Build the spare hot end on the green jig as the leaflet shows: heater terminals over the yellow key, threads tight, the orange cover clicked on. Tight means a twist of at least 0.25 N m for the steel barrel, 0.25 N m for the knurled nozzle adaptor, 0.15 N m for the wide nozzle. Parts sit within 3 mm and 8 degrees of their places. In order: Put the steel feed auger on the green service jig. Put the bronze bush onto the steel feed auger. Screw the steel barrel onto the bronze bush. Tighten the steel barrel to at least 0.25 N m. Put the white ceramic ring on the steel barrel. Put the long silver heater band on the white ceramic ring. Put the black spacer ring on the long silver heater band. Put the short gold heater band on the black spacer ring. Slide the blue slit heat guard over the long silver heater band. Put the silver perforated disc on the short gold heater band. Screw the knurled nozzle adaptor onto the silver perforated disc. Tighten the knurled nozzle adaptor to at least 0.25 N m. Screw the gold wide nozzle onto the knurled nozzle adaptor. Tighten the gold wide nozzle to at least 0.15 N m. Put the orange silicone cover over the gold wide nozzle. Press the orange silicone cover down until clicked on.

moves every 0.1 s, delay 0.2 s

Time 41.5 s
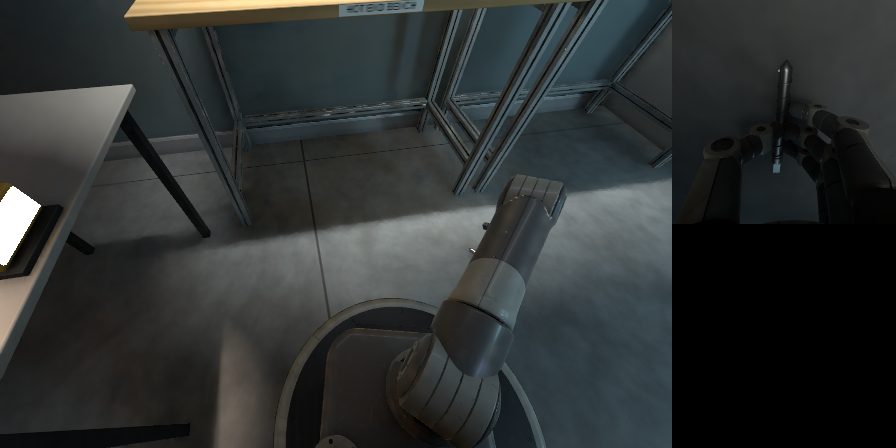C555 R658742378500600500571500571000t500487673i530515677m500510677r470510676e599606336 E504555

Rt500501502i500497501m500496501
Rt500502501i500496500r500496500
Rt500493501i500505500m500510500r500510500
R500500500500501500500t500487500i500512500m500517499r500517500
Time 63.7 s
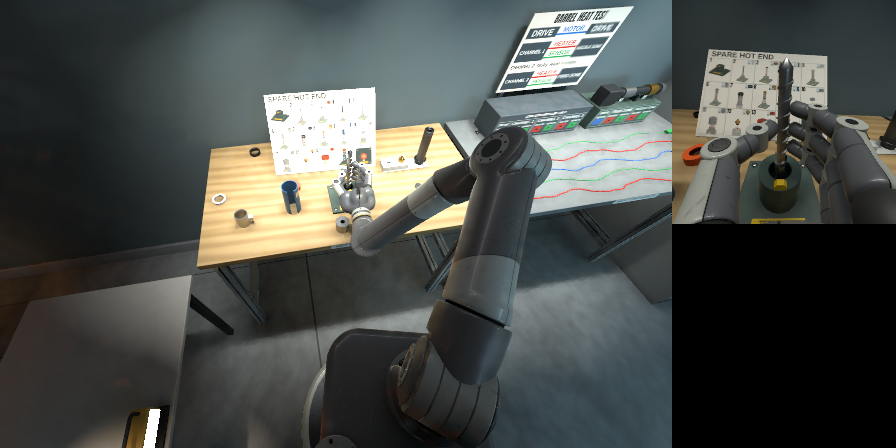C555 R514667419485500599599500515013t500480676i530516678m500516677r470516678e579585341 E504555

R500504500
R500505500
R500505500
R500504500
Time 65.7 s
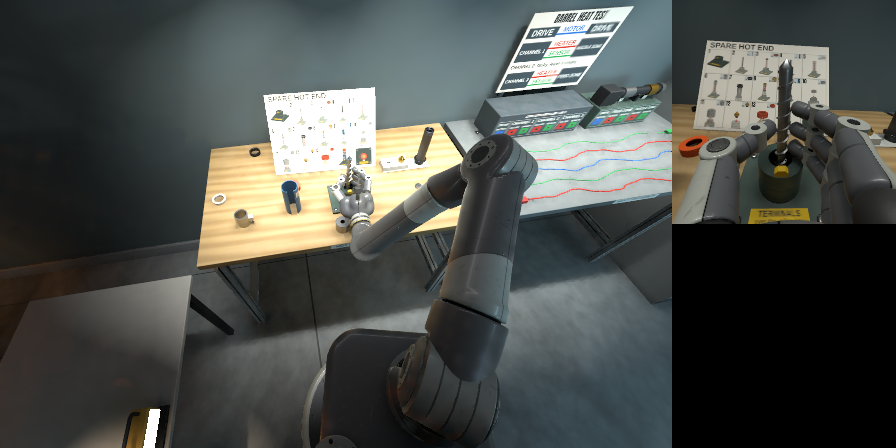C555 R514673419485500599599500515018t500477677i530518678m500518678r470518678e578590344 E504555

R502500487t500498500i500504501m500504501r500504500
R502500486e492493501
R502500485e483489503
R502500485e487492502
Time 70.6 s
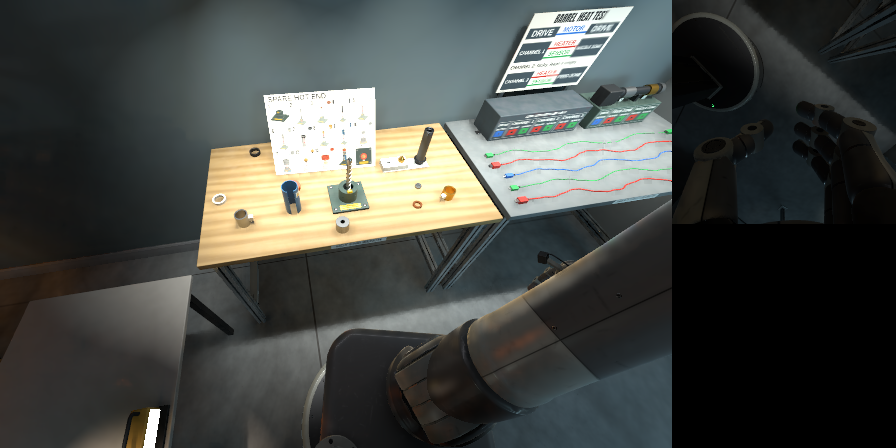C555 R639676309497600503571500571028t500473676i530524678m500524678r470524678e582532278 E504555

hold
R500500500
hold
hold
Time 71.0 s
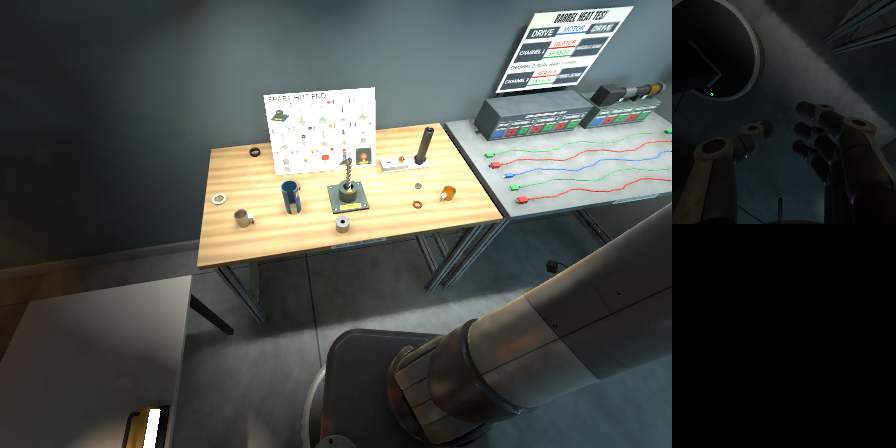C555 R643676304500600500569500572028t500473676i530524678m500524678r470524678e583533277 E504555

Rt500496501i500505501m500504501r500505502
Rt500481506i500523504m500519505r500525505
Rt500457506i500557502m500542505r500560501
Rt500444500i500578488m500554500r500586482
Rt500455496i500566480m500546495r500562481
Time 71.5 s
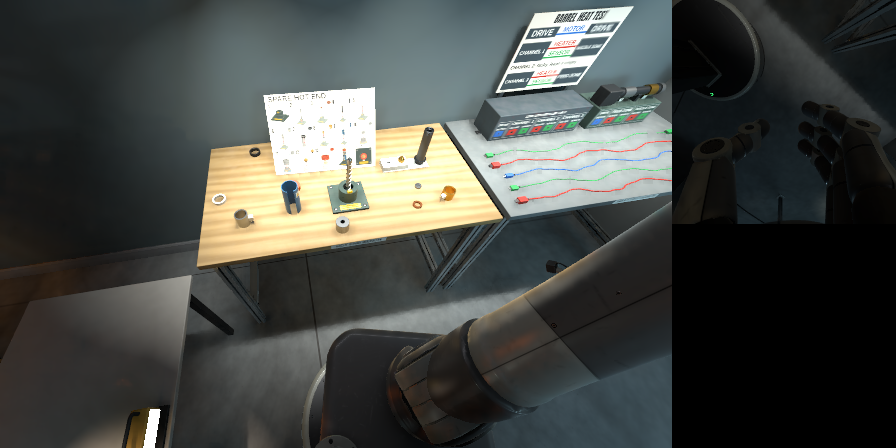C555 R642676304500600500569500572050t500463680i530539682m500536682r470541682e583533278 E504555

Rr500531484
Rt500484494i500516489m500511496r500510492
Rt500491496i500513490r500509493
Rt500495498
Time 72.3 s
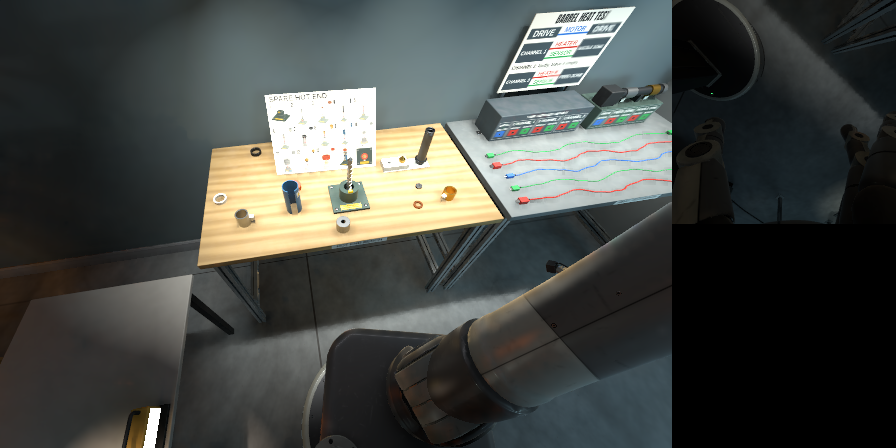C555 R642676304500600500569500572153t500407676i530625657m500591678r470617664e583533278 E504555

Rr500505495 B500500556
R499500501r500504496 B500500564
Rr500504496 B500500568
Rr500503497 B500500568
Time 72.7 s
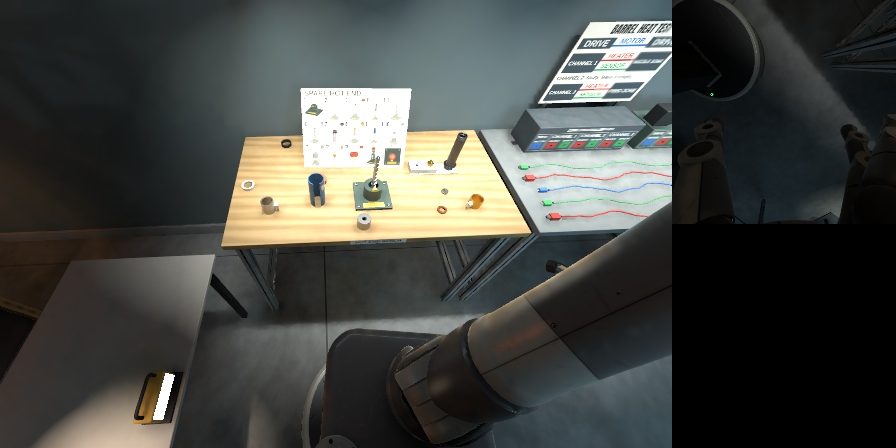C555 R642676304500600500569500572153t500407676i530625657m500591678r470621660e584533277 E504555

B500500564
B500500557
Rr500503497 B500500546
Rr500503497 B500500533
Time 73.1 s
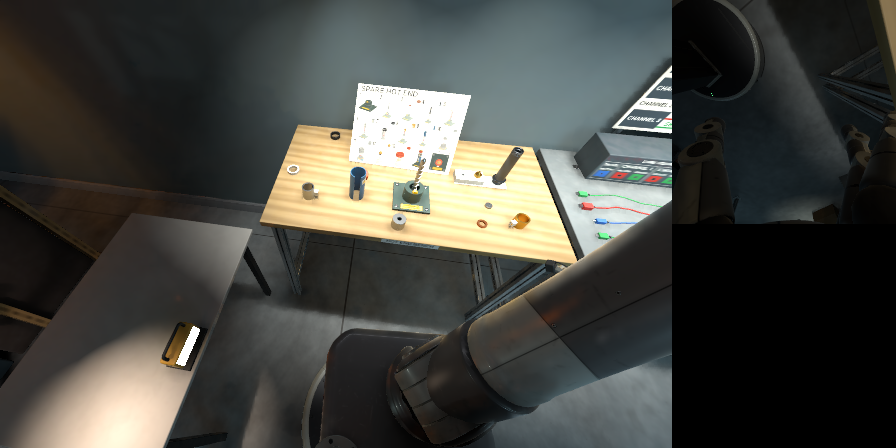C555 R642676305500600500569500572153t500407676i530625657m500591678r470619662e583533278 E504555

R501500499r500503497 B500500518
Rr500503497 B503500505
R501500499 B511500499
B521500499
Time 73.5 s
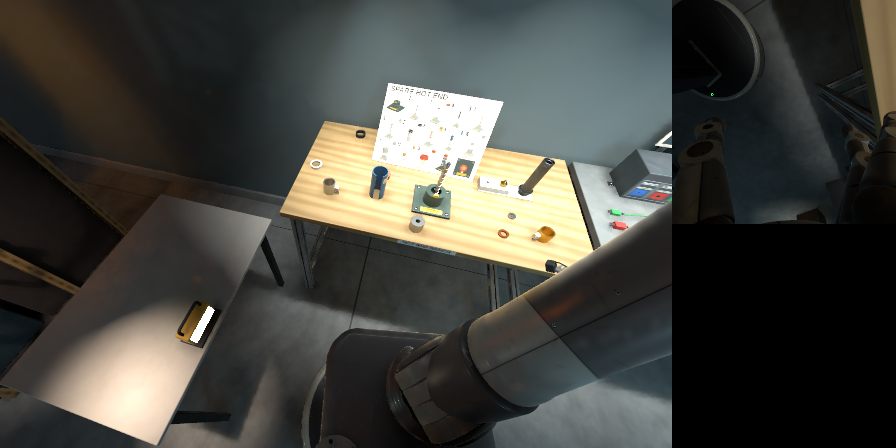C555 R642676304500600500569500572153t500407676i530625657m500591678r470617664e583533278 E504555

B532500500
Rr500506495 B542500501
B551500501
B557500502
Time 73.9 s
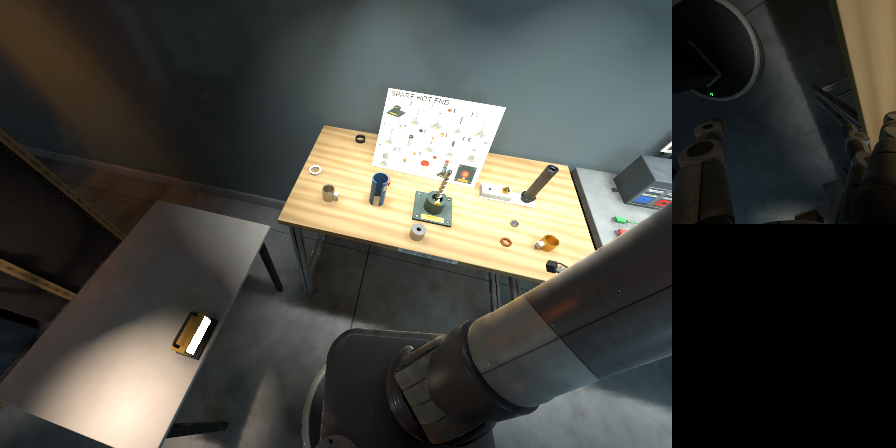C555 R643676304500600500569500572153t500407676i530625657m500591678r470616665e583533276 E504555

Rr500505496 B561500502
Rr500505496 B564500502
Rr500505496 B564500502
Rr500504496 B563500502
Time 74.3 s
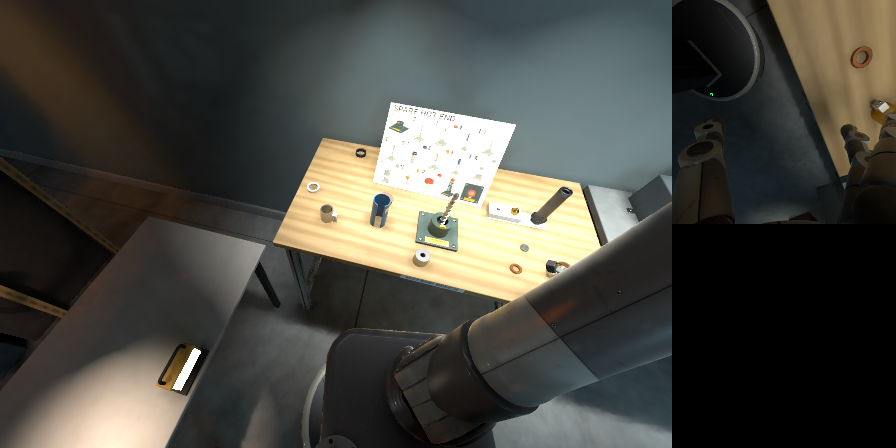C555 R643676304500600500569500572153t500407676i530625657m500591678r470620661e583533274 E504555

B559500501
B553500501
B545500501
B537500501
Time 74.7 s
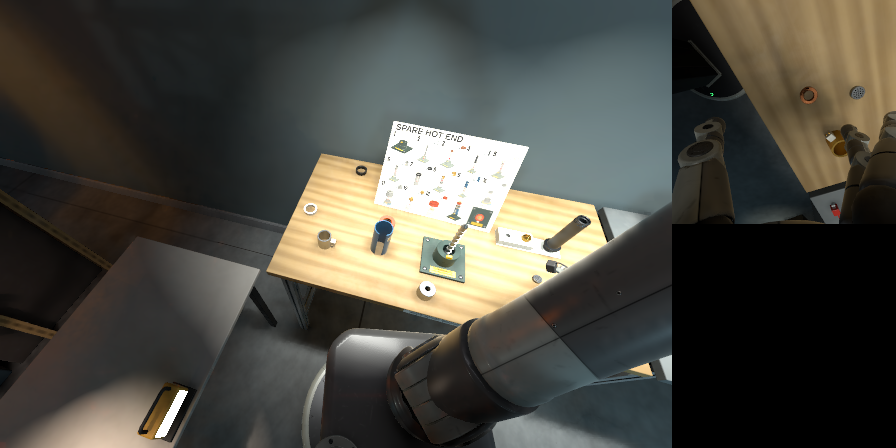C555 R642676304500600500569500572153t500407676i530625657m500591678r470624657e583533274 E504555

B527500501
B516500501
hold
hold
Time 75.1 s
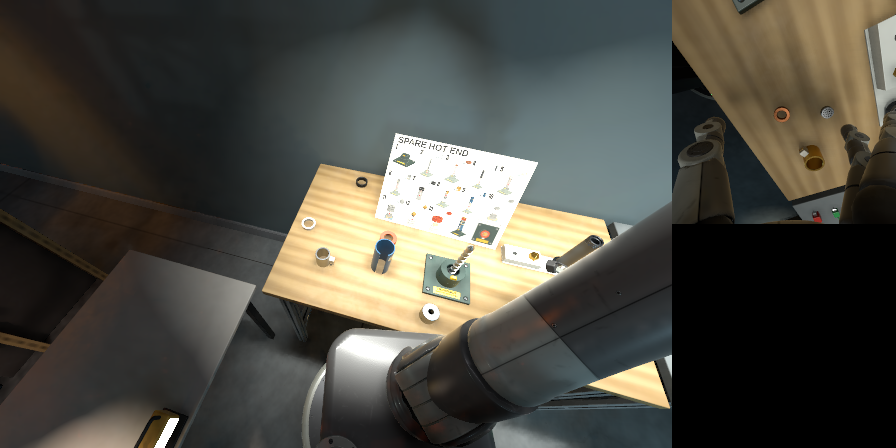C555 R642676304500600500569500572153t500407676i530625657m500591678r470625657e583533276 E504555

R501491497500492500500t500502500m500498500 B500500500
R502486495500482500500t500510500m500489500
R504498491500475500500t500512500m500488500
R506514487500471500500t500510500m500489500
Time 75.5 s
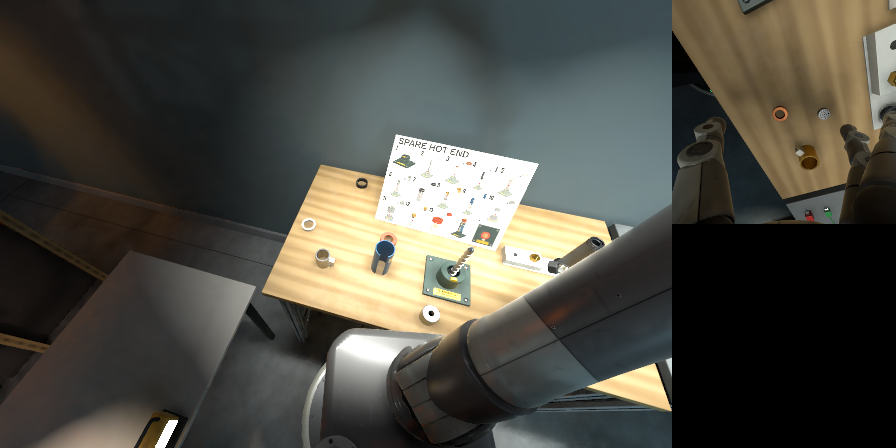C555 R643674304500600500562500578153t500409676i530625657m500589678r470625657e582532277 E504555

R505526490500469500500t500509499m500489500
R502532495500469500500t500507500m500489500
R501533498500469500500t500506500m500489500
R501532499500470500500t500506500m500489500
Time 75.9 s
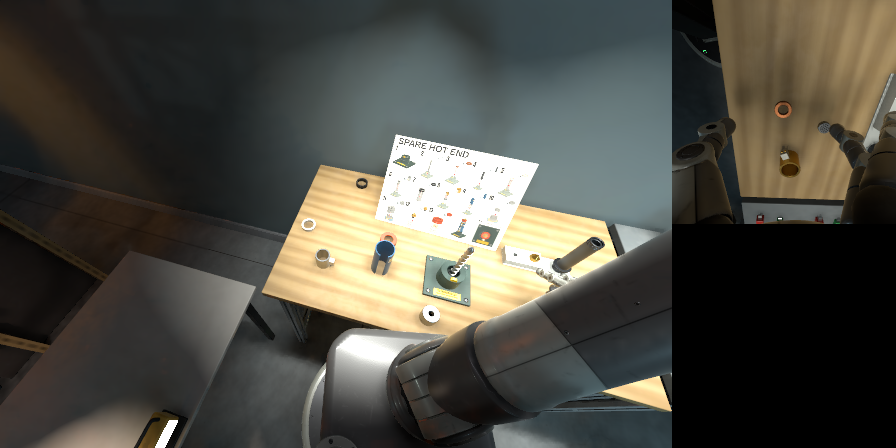C555 R645681299500600500521500598127t500422676i530625657m500572678r470625657e587534274 E504555

R500526500500476499500t500507499m500489500
R499517500501484499500t500508499m500489500
R499508500501492500500t500509500m500488500
R500502500500498500500t500509500m500488498
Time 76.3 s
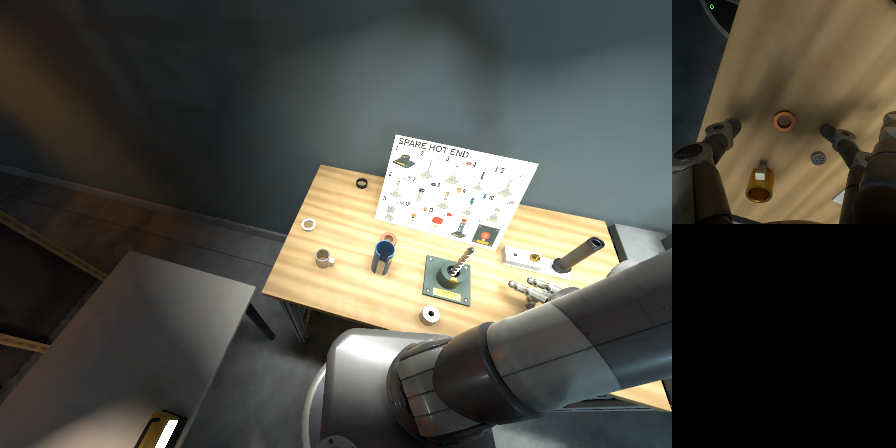C555 R645693299500600500483500598108t500429676i530625657m500560678r470625657e598541274 E504555

R500500500t500509500m500488493
Rt500509499m500488486
Rt500510500m500488485
Rt500510500m500497493
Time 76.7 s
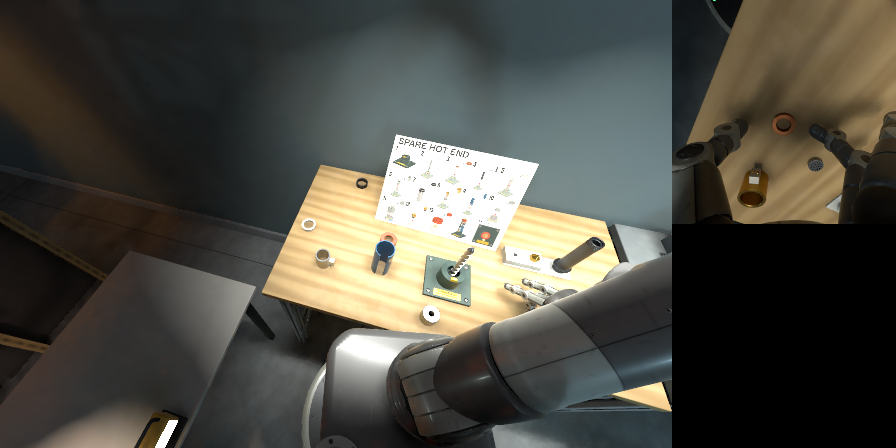C555 R645695299500600500475500597079t500440676i530625657m500542673r470625657e600542274 E504555

Rt500511494m500497495
R500500500t500512489
Rt500512485
Rt500510489m500499499
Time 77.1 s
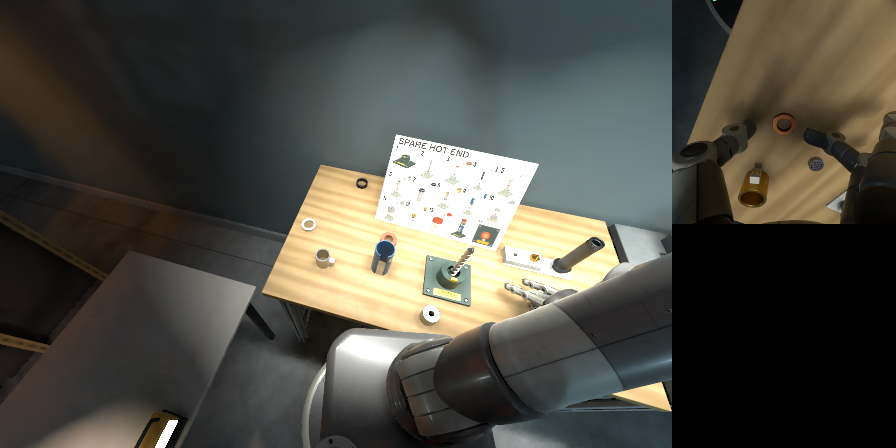C555 R645695299500600500476500597061t500450675i530625657m500535662r470625657e600542274 E504555

Rt500505499i500497502m500494498r500497502
Rt500496503i500499500m500500501r500501500
Rt500499499i500501499m500501501r500501499
Rt500502495
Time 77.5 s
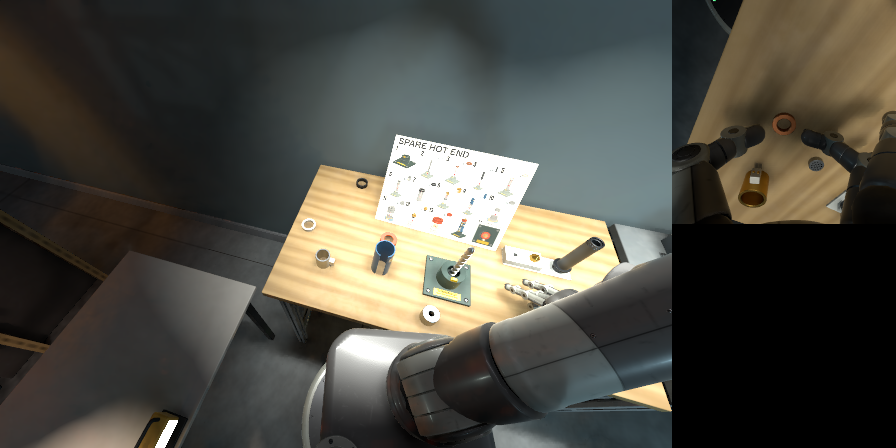C555 R645695299500600500476500597043t500464662i530623658m500530659r470623658e600542274 E504555

Rt500503498i500500501m500496498r500499501
Rt500506499i500494505m500488495r500495504
Rt500499500i500500501m500500499r500501500
Rt500500498m500505502
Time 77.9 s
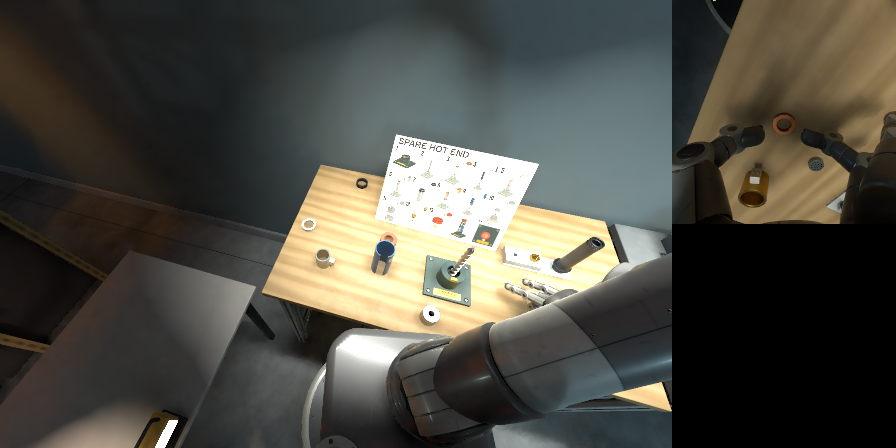C555 R645695299500600500476500597042t500465659i530624657m500530659r470624657e600542274 E504555

hold
hold
R501506500i500501499
R501512500m500501500
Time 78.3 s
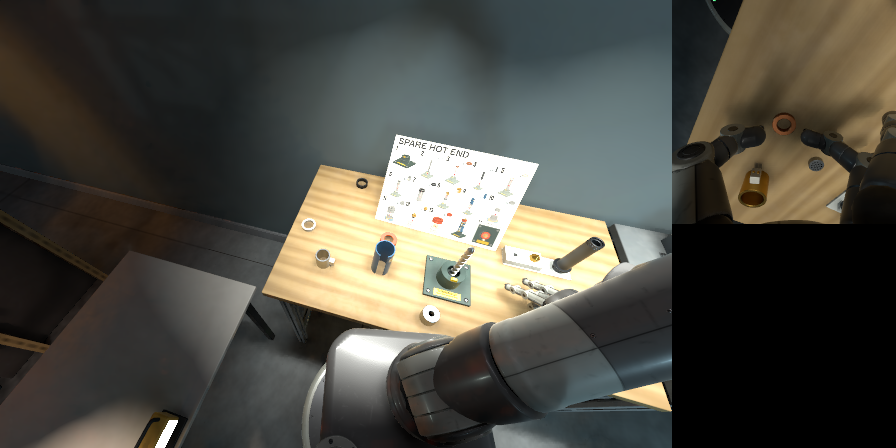C555 R645695299500600500476500597043t500465658i530624658m500531660r470625656e600542274 E504555

R501513500
R500510500
R499505500
hold
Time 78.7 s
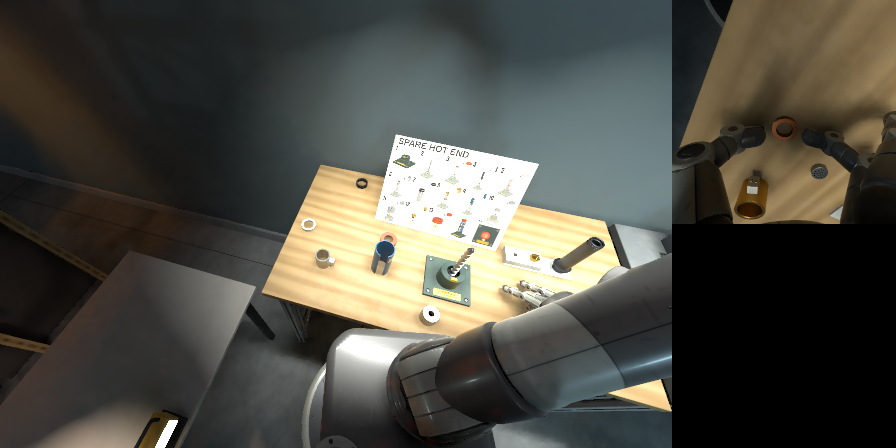C555 R645700299500600500476500597044t500465658i530624657m500532660r470625656e602544275 E504555

hold
Rt500506500m500496500
R500500500m500495500
Rt500506500m500495500
Rm500495500
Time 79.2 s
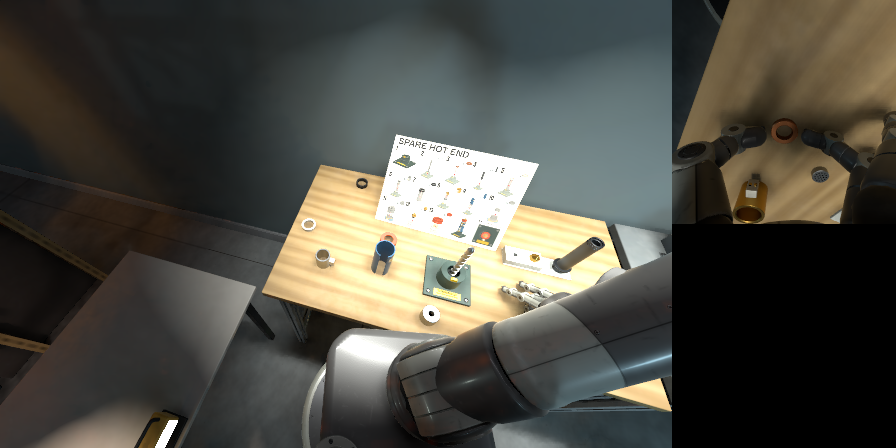C555 R645701299500600500476500597040t500468658i530625657m500531660r470625656e603545275 E504555

Rt500503500m500495500
Rm500495500
Rt500503500m500495500
Rt500503500m500501500
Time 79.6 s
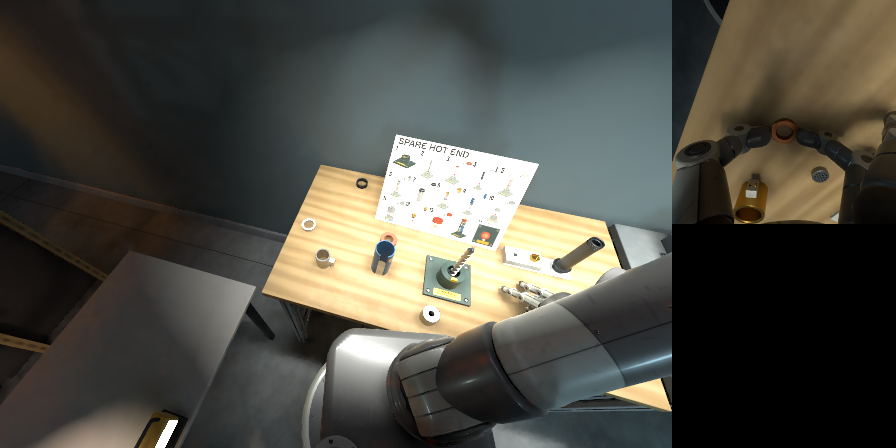C555 R645701299500600500476500597029t500472658i530625657m500524660r470625656e603545275 E504555

Rt500500499i500499501m500498499r500499501
Rt500501498i500495504m500494497r500495504
Rt500503498i500493506m500491496r500493506
Ri500492506r500493506
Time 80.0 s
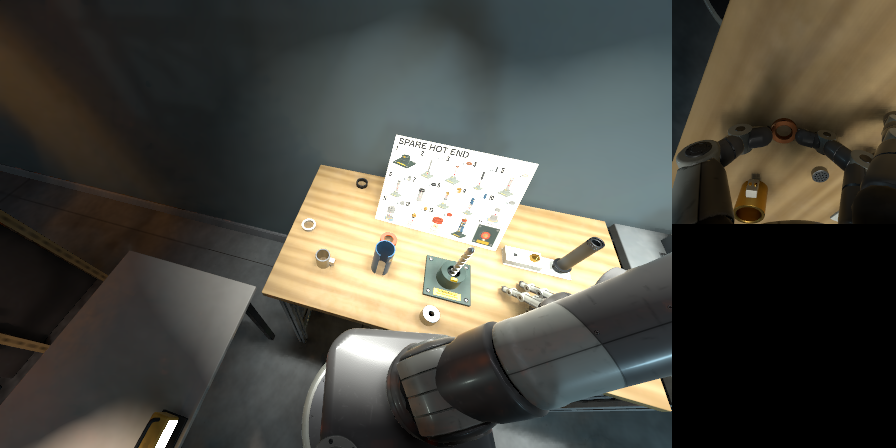C555 R645701299500600500476500597027t500473658i530624657m500524660r470625657e603545275 E504555

Rt500505498i500492506m500492497r500492506
Ri500492506r500492506
Ri500492505r500492506
R500499500i500492505r500492505
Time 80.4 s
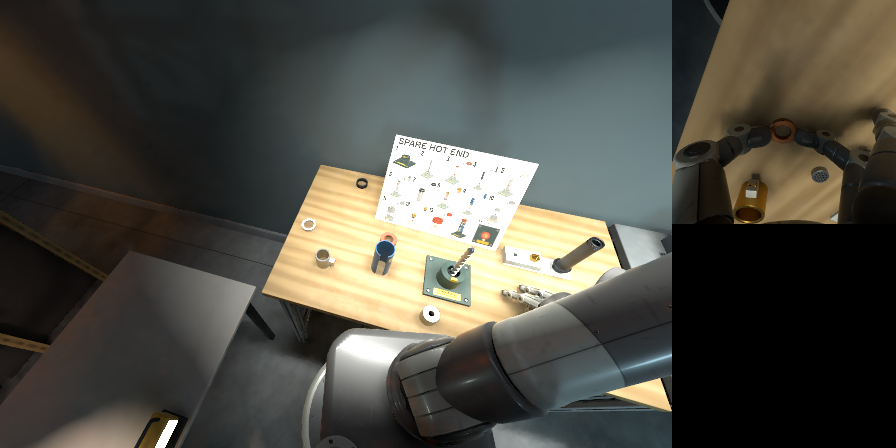C555 R645701299500600500476500597027t500472658i530614665m500523660r470615665e603545275 E504555

R500496499i500492505r500492505
R500492499i500492505r500492505
R499487501499502499500i500492505r500492505
R497482503499505500500i500491504r500493504
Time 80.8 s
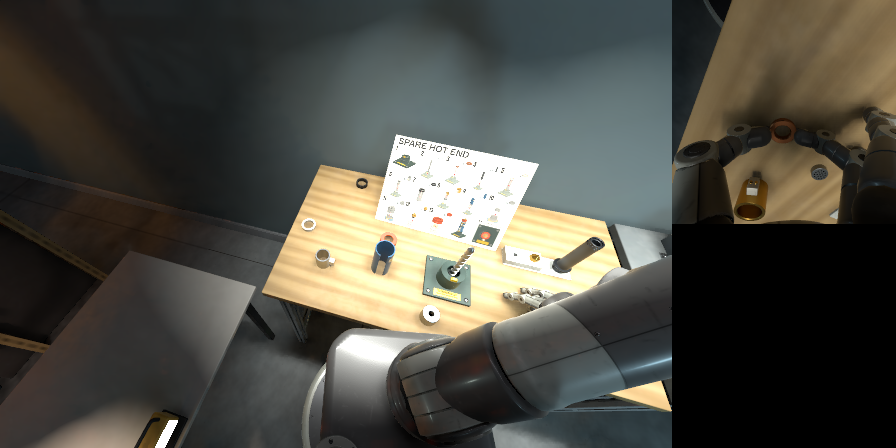C555 R645699299500600501476499597027t500472658i530606670m500522660r470607670e603544275 E504555

R490472507500511500500i500492504r500496502
R483464512500516500500
R475460517500519500500r500498501
R471460520500520500500
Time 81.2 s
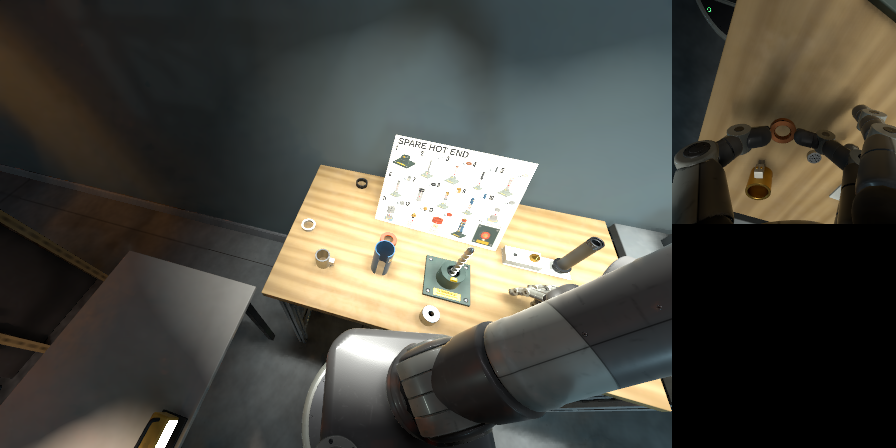C555 R642689301501600500488500599027t500472658i530596675m500522660r470600675e595539275 E504555

R469461521500521501500
R467463522500521501500
R466465523500521501500
R465466524500521501500
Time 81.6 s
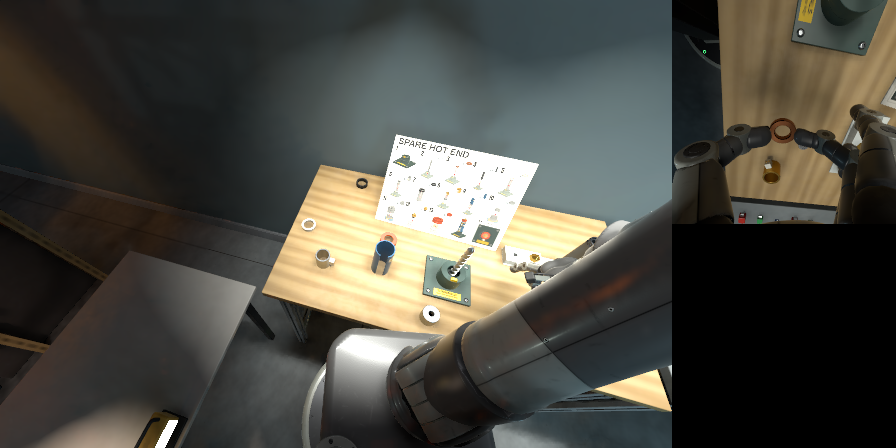C555 R629671310501600501520499598027t500472658i530595676m500522660r470598675e575529274 E504555

R464467525500520501500
R464468526500520501500
R463471526500521501500
R461473527500521501500
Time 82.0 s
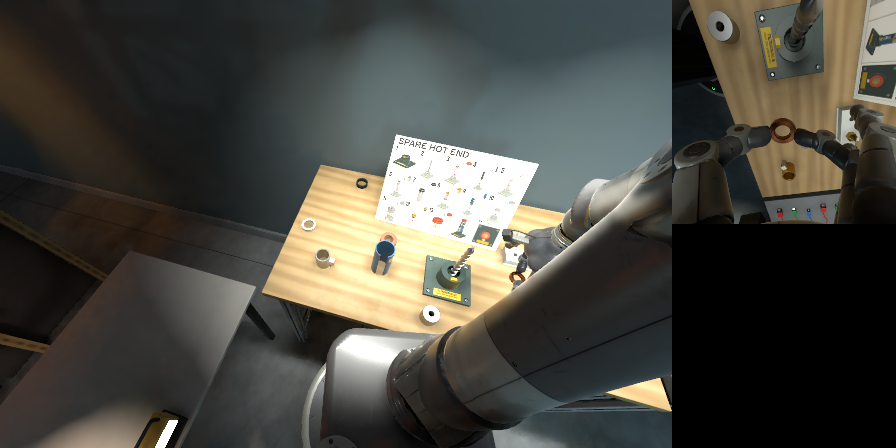C555 R613656321502600500550499587027t500472658i530595676m500522660r470598675e558524270 E504555

R461478527500520501500
R463485526500518501500
R472497520500515502500
R483507512500510501500
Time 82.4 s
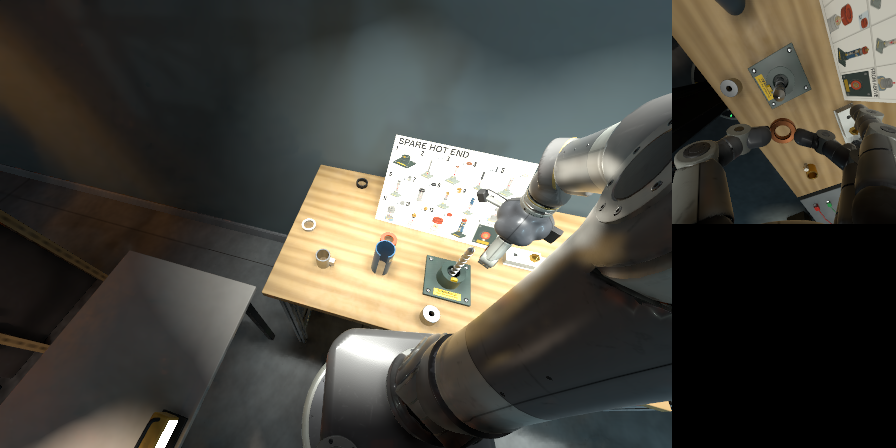C555 R596645332502600500575499566027t500472658i530595676m500522660r470598675e548522265 E504555

R493509506500505501500
R498506502
hold
hold
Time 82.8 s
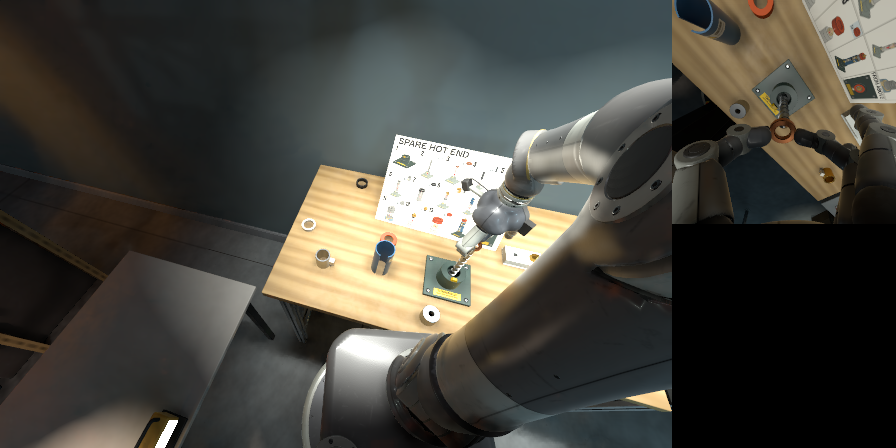C555 R589647337501600499583500556027t500472658i530595676m500522660r470598675e548523266 E504555

hold
R502504500501500500500
R503508500
R502511500
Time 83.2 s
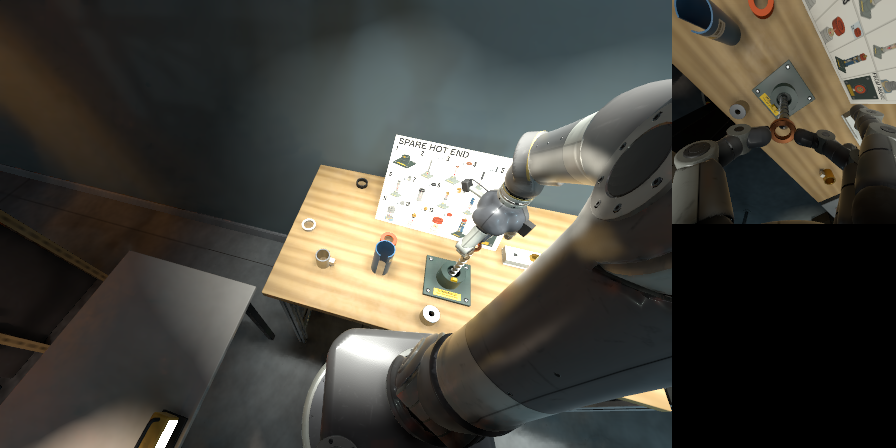C555 R589647337500600500583500556027t500472658i530595676m500522660r470598675e548523267 E504555

R501513500
R500515500
R500516500498500498500
R499518500493500496500
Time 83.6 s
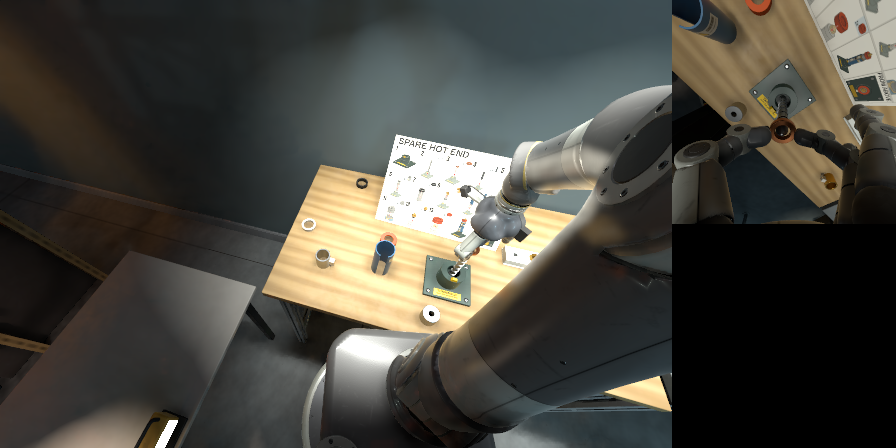C555 R590653337500600500583500556027t500472658i530595676m500522660r470598675e550523269 E504555

R499520502490500493500
R499520503488500491500
R499520502486500490500e518512535
R499520502485500490500
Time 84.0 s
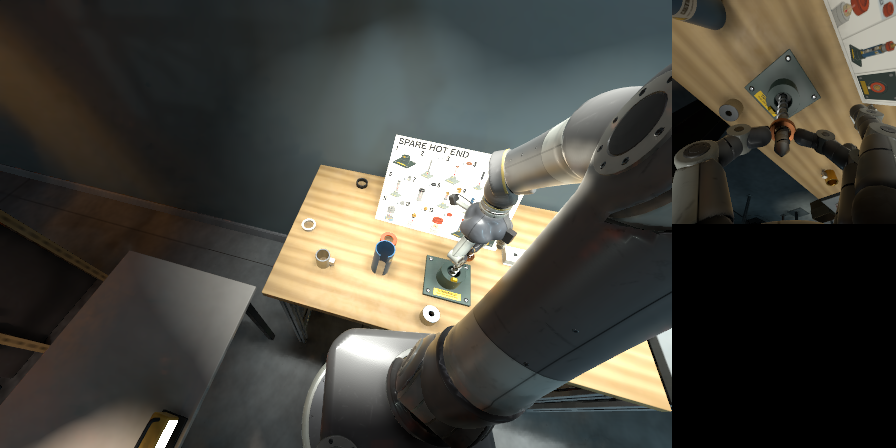C555 R590662337508599489583500556027t500472658i530595676m500522660r470598675e556525277 E504555

R499521503486500490500
R498521502486500490500
R498521501486500491500
R499521501488499491500
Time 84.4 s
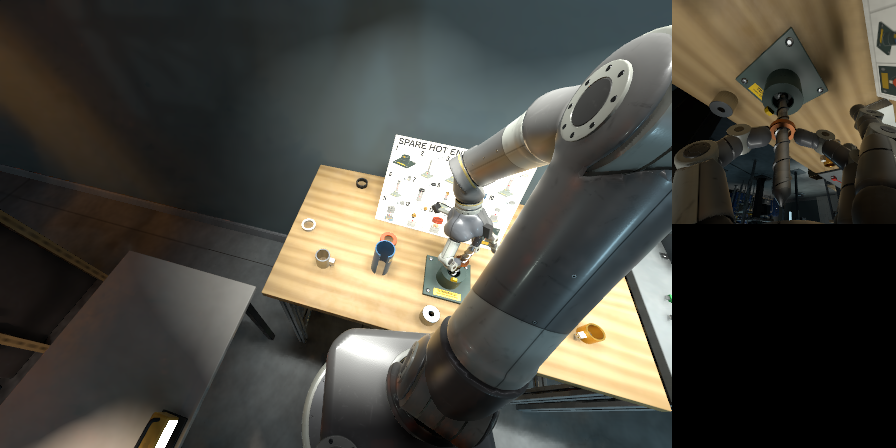C555 R590671337522592467583500555027t500472658i530595676m500522660r470598675e563531294 E504555

R500520501490499492500
R499517501494500496500
R500513500
R500507499
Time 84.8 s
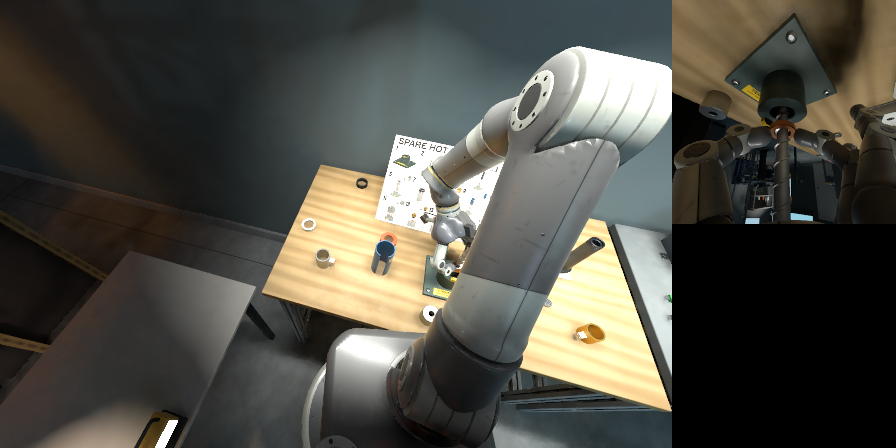C555 R590679338532582452583500555027t500472658i530595676m500522660r470598675e564541312 E504555

hold
hold
hold
Rm500494498
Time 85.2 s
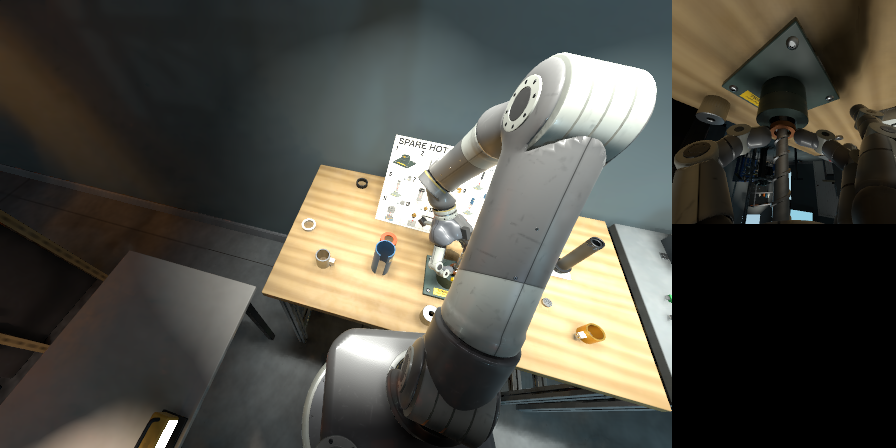C555 R590682338533581452583500555027t500472658i530595676m500522660r470598675e565544316 E504555

Rt500502499m500498499
Rt500499500m500501500
Rt500497500m500502500
R500498501t500496500m500504500
R499496502t500491500i500512494m500510500r500511494
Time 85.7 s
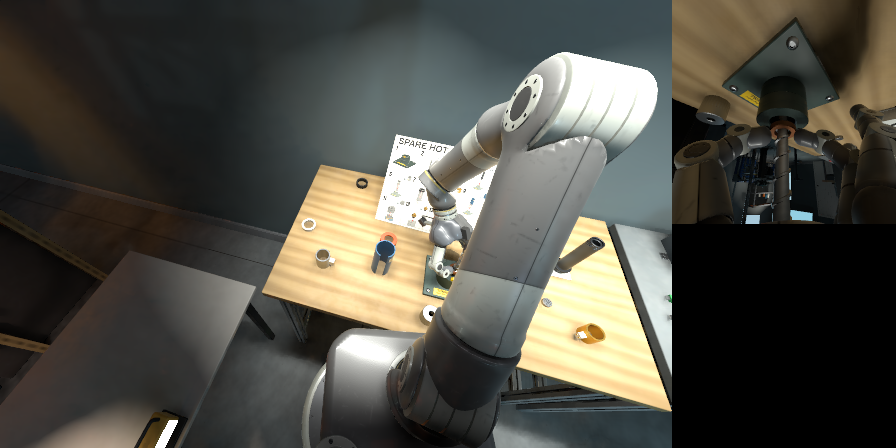C555 R590682338533581452583500556027t500473658i530595676m500522660r470598675e564544315 E504555

R497493504t500494500i500517491r500516490
R496490506i500520488r500515490
R495488508i500516489r500513491
R496489507i500512490m500501500r500512491
